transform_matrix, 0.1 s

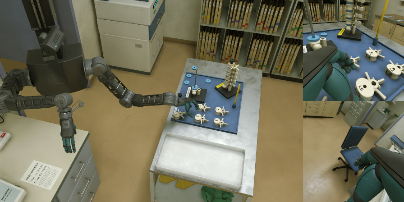R 591 72 326, 3 2 -100, 99 -12 3, 96, tips 15 -12 123, 21 106 124, 4 106 125, -13 107 122. L 322 820 66, 44 44 -78, 71 -71 0, 67, tips 15 -6 125, 24 -88 126, 6 -88 125, -10 -40 66. Base. Camera 1598 290 1604, -68 13 -72, 21 98 -2
right matrix: 0.114 0.993 0.030 0.591 0.993 -0.115 0.024 0.072 0.027 0.027 -0.999 0.326; gripper: 0.096; thumb: 0.015 -0.012 0.123; index: 0.021 0.106 0.124; middle: 0.004 0.106 0.125; ring: -0.013 0.107 0.122
left matrix: 0.556 0.707 0.437 0.322 0.552 -0.708 0.441 0.820 0.621 -0.004 -0.784 0.066; gripper: 0.067; thumb: 0.015 -0.006 0.125; index: 0.024 -0.088 0.126; middle: 0.006 -0.088 0.125; ring: -0.010 -0.040 0.066
base: 0.000 0.000 0.000

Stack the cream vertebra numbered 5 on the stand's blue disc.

left matrix: 0.545 0.713 0.442 0.335 0.553 -0.702 0.449 0.832 0.630 -0.001 -0.777 0.046; gripper: 0.068; thumb: 0.015 -0.005 0.125; index: 0.024 -0.087 0.126; ring: -0.010 -0.041 0.065
